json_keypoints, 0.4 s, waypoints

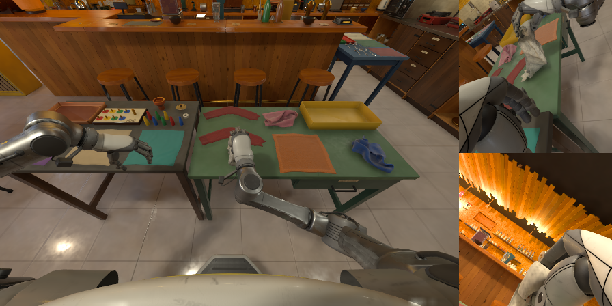R 587 -22 1010, 86 8 -51, 51 5 86, 0, tips 18 45 133, 25 60 135, 6 60 135, -11 55 131. L 461 343 1000, 0 0 -100, -50 87 0, 69, tips 12 -8 134, 25 -94 135, 7 -93 135, -11 -94 131. Base. Head 0 50. Camera 131 2 1457, 64 0 -77, 0 -100 0
{"right": {"points": [484.3, -31.0, 1071.7, 581.9, -22.1, 1001.8, 592.0, -21.1, 1018.9], "thumb": [17.7, 44.8, 132.7], "index": [24.8, 59.6, 135.3], "middle": [6.4, 59.7, 134.9], "ring": [-11.2, 54.7, 131.3]}, "left": {"points": [460.7, 342.6, 1119.7, 438.9, 381.6, 999.8, 483.1, 304.1, 999.7], "thumb": [11.6, -8.1, 134.1], "index": [25.0, -93.7, 135.5], "middle": [6.6, -93.4, 135.4], "ring": [-11.5, -94.2, 131.4]}, "base": [0.0, 0.0, 0.000], "head": [-0.002, 0.871]}

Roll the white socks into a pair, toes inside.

{"right": {"points": [495.5, -31.7, 1126.0, 591.7, -23.2, 1054.0, 602.2, -22.2, 1071.0], "thumb": [18.7, 57.6, 127.8], "index": [23.1, 50.5, 132.2], "middle": [6.2, 56.1, 132.6], "ring": [-11.2, 55.5, 131.3]}, "left": {"points": [460.5, 342.8, 1119.7, 438.7, 381.8, 999.7, 483.0, 304.2, 999.7], "thumb": [11.4, -7.7, 134.0], "index": [25.0, -94.1, 135.5], "middle": [6.5, -93.3, 135.5], "ring": [-11.4, -94.7, 131.3]}, "base": [-0.1, 0.0, 0.000]}
